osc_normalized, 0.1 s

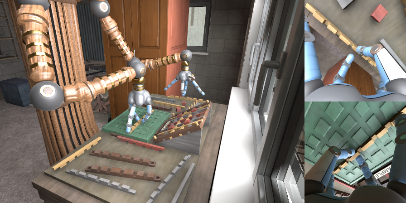R 482 -67 57, 1 4 -100, 99 -10 0, 11, tips 0 -15 178, 128 0 171, 0 15 178, -128 0 171. L 639 414 65, 0 0 -100, -6 -100 0, 16, tips 0 18 179, 144 0 160, 0 -18 178, -146 0 157. Base. Camera 845 -893 531, -31 87 -38, 94 33 -1

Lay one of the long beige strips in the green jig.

[0.002, -0.001, 0.013, 0.000, 0.000, 0.000, 0.84, 0.000, 0.000, 0.000, 0.000, 0.000, 0.000, 0.000, 0.000, 0.000, 0.000, 0.000, 0.000, 0.000, 0.000, 0.000, 0.000, 0.000, 0.000, 0.84, 0.000, 0.000, 0.000, 0.000, 0.000, 0.000, 0.000, 0.000, 0.000, 0.000, 0.000, 0.000, 0.000, 0.000, 0.000]
